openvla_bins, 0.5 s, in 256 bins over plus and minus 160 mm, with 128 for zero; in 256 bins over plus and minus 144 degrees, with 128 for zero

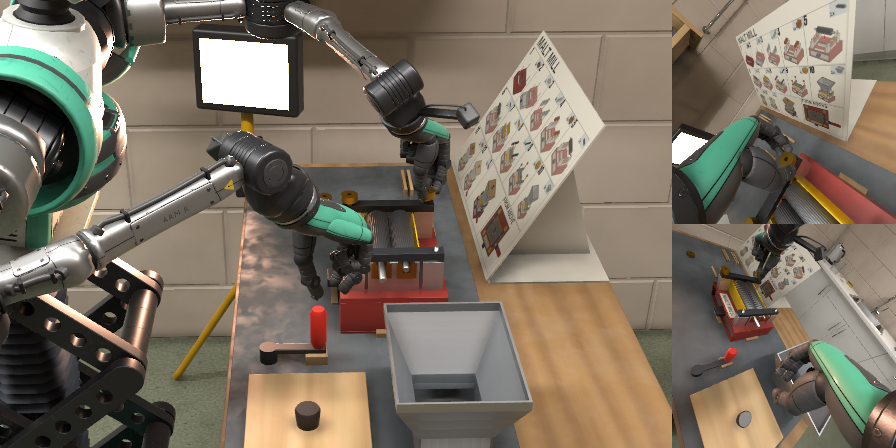R -9 71 1218, -1 87 49, 80 -29 52, 18, tips 15 31 124, 23 63 125, 6 64 125, -10 40 66, -21 39 60. L 137 -53 1541, -1 87 49, -47 43 -77, 17, tips 15 -31 124, 24 -62 125, 6 -63 125, -10 -43 56, -22 -42 51. Base. Camera 858, 0 -87 -49

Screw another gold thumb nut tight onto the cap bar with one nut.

128 128 128 128 128 128 49 128 128 128 128 128 128 128 128 128 128 128 128 128 128 128 129 129 129 128 128 128 5 128 128 128 128 128 128 128 128 128 128 128 128 128 128 128 128 128 128
